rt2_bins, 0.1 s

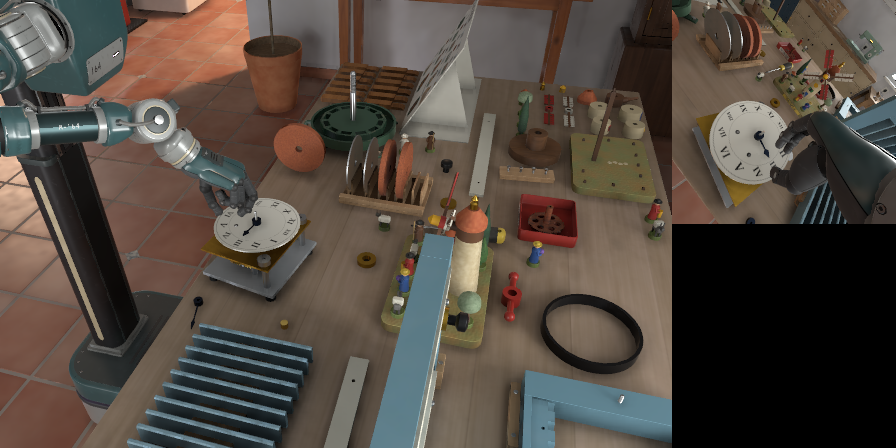R 465 -214 977, 0 0 -100, 94 35 0, 26, tips 15 26 124, 24 67 125, 7 67 125, -10 40 66, -21 39 60. Base. Camera 888 -1004 1622, -21 76 -62, 97 25 -2

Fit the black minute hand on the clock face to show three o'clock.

0 118 112 127 129 128 143 185 128 128 128 128 128 128 128 128 128 128 128 128 128 128 128 128 128 128
